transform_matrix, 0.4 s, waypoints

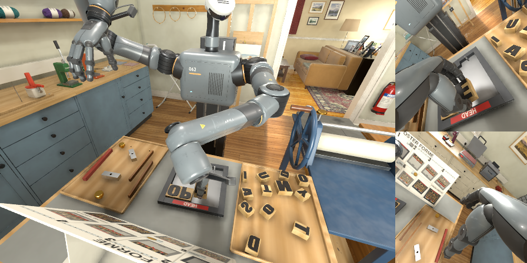R 507 -234 393, 0 0 -100, 100 0 0, 96, tips 17 -13 122, 29 106 123, 6 107 125, -18 107 121. L 578 112 80, 0 -1 -100, 99 17 0, 45, tips 17 -16 123, 26 -77 124, 6 -77 125, -13 -42 57. Base. Camera 945 201 538, -80 -23 -55, -29 96 2
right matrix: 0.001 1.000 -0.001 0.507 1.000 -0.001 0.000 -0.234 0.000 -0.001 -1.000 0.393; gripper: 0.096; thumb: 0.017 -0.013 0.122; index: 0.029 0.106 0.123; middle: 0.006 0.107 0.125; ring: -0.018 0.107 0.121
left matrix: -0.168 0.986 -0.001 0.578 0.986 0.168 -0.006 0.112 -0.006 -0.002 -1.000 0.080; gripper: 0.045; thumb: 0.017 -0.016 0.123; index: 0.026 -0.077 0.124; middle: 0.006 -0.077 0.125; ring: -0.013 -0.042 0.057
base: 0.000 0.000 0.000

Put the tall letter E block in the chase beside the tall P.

right matrix: 0.000 1.000 0.000 0.508 1.000 0.000 0.000 -0.233 0.000 0.000 -1.000 0.393
left matrix: -0.082 0.997 -0.001 0.576 0.997 0.082 -0.004 0.103 -0.004 -0.001 -1.000 0.060; gripper: 0.030; thumb: 0.018 -0.029 0.122; index: 0.025 -0.070 0.124; middle: 0.006 -0.070 0.123; ring: -0.013 -0.041 0.057
